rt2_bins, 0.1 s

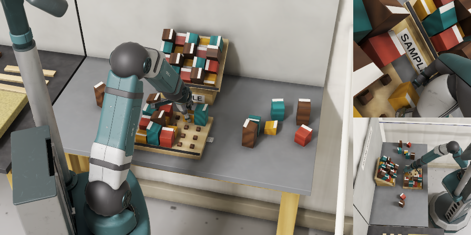R 391 441 46, 22 -8 -97, 34 94 0, 21, tips 14 22 124, 15 70 125, 7 45 63. Base. Camera 52 -913 1270, 16 73 -66, 97 -25 -4

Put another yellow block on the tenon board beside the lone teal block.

0 128 128 125 128 128 128 239 128 128 128 128 128 128 128 128 128 128 128 128
